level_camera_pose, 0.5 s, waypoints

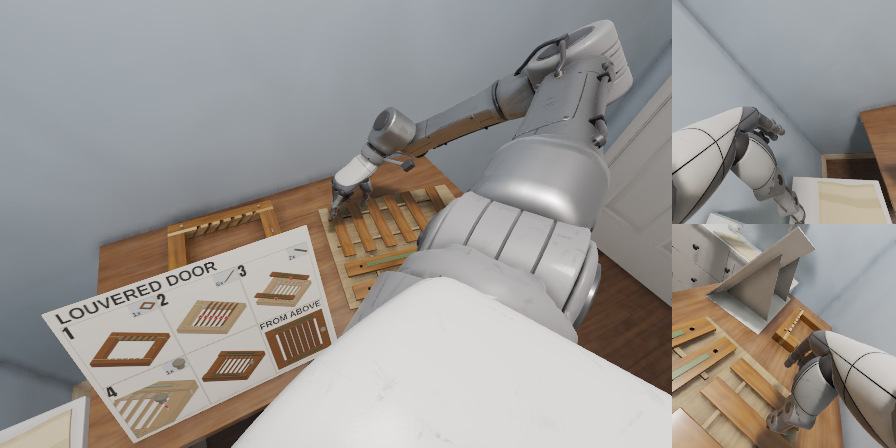R 38 586 544, -1 100 -1, -90 -2 -44, 50, tips 11 6 134, 16 98 136, 6 47 81, -11 43 72. L -607 113 -12, 0 100 0, 81 0 -59, 104, tips 9 10 133, 25 -112 135, 6 -113 135, -11 -113 131. Base. Head -54 50. Camera 691, 0 77 64, 100 0 0
R510647386499600499410498456050t500500500i500500500m500500500r500500500 L348528247500600500581500441104t500500500i500500500m500500500r500500500 B500500500 E500500

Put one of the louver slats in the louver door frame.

R505658385498600499404497473032t501510500i500485500r500501500 E501500
